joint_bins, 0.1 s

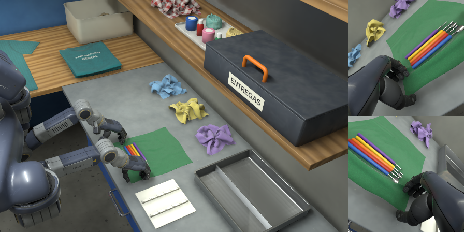R joints -95 60 91 90 -59 -52 -2, 451 79 15, 0 -1 -100, 99 11 0, 44, tips 15 17 124, 21 76 125, 4 76 125, -12 77 121, -28 79 109. L joints 92 25 -83 111 27 -74 -1, 443 299 15, 0 1 -100, -100 5 0, 44, tips 15 -17 125, 21 -76 126, 4 -76 125, -13 -76 122, -28 -79 109. Torso joints 549. Base. Camera 98 -885 1126, 37 69 -62, 89 -44 4

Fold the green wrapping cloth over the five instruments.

128 127 128 127 128 129 129 118 128 128 128 128 128 128 128 128 128 128 128 128 128 128 128 128 128 128 128 128 128 128 117 128 128 128 128 128 128 128 128 128 128 128 128 128 128 128 128 128 128 128
